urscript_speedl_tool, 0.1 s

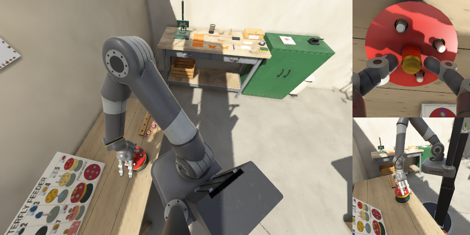R -290 803 203, 0 100 0, -12 0 -99, 35, tips 0 -31 175, 30 123 159, 0 28 178, -30 118 163. Base. Camera 943, 0 85 53, 100 0 0

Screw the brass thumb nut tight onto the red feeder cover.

speedl(in_tool([0.000, 0.000, 0.000, -0.01, 0.00, -1.98]), a=5)
rq_move(214)
set_thumb([0.000, 0.046, 0.000])
set_index([0.000, 0.000, 0.000])
set_middle([0.000, -0.026, 0.000])
set_ring([0.000, 0.013, -0.013])
set_base([0.000, 0.000, 0.00])
